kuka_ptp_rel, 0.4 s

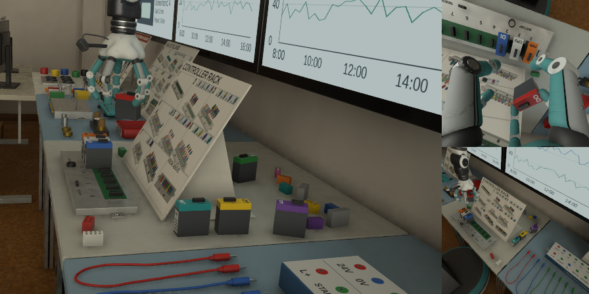R joints -18 58 137 -1 -14 -35, 305 81 954, -1 0 -100, 59 81 0, 93, tips 0 -53 146, 51 -17 146, 34 43 147, -34 44 147, -50 -16 147. Torso joints 983. Base. Camera 124 -1185 1160, 32 92 -24, 95 -31 9

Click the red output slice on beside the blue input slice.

PTP_REL {A1 19.99, A2 3.63, A3 3.10, A4 1.06, A5 -6.75, A6 -42.61}
GRIP(78.1)
SET_middle({middle_x -2.1, middle_y 0.0, middle_z -1.1})
SET_ring({ring_x 2.1, ring_y 0.0, ring_z -1.0})
